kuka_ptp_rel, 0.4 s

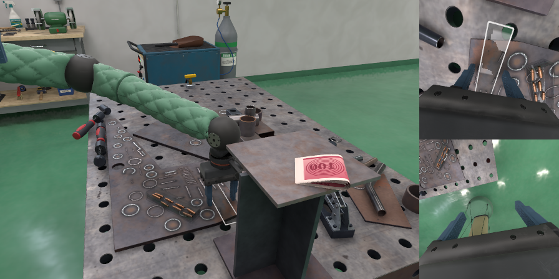R joints 91 64 -59 126 111 -115 67, 555 -323 496, 0 0 -100, 0 -100 0, 110. L joints 75 11 -89 64 78 -81 -36, 920 -69 26, 0 0 -100, -100 0 0, 60. Torso joints 660. Camera 675 -659 564, 29 83 -48, 94 -33 0

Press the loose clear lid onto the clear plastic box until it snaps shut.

L: PTP_REL {A1 -0.10, A2 0.00, A3 -0.02, A4 0.01, A5 -0.09, A6 0.08, A7 0.01}
